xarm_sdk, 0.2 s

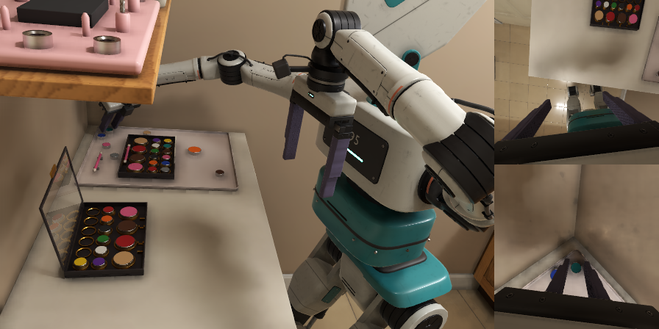R 546 -755 28, 25 -51 -83, -90 -44 0, 36. L 291 64 293, 0 0 -100, 0 -100 0, 128. Base. Camera 713 643 683, -40 -78 -49, -91 40 11
right.set_servo_cartesian([545.8, -754.7, 27.8, 180.0, -34.3, -64.1])
right.set_gripper_position(238)
left.set_servo_cartesian([290.7, 64.0, 293.3, 180.0, -0.1, 0.0])
left.set_gripper_position(850)
base.move(0.0, 0.0, 0.0)

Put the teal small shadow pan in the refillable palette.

right.set_servo_cartesian([546.0, -754.4, 26.1, 180.0, -34.3, -64.0])
left.set_servo_cartesian([290.5, 63.8, 293.1, 180.0, -0.1, 0.0])
base.move(0.0, -0.1, 0.0)
